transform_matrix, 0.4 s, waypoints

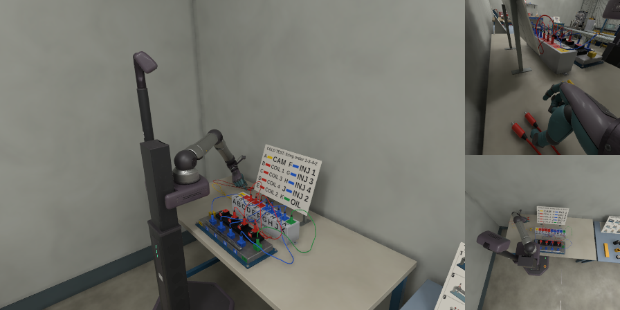R 583 147 36, 36 -40 -85, -69 -73 5, 45, tips 13 5 121, 15 88 122, 6 43 74, -10 40 66, -21 39 60. Base. Camera -579 -1273 903, 56 76 -32, 79 -61 -4
matrix: 0.633 -0.686 0.359 0.583 -0.562 -0.726 -0.396 0.147 0.533 0.048 -0.845 0.036; gripper: 0.045; thumb: 0.013 0.005 0.121; index: 0.015 0.088 0.122; middle: 0.006 0.043 0.074; ring: -0.010 0.040 0.066; little: -0.021 0.039 0.060
base: 0.000 0.000 0.000

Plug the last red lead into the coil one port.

matrix: 0.645 -0.681 0.348 0.591 -0.548 -0.729 -0.410 0.127 0.533 0.074 -0.843 0.018; ring: -0.010 0.041 0.065
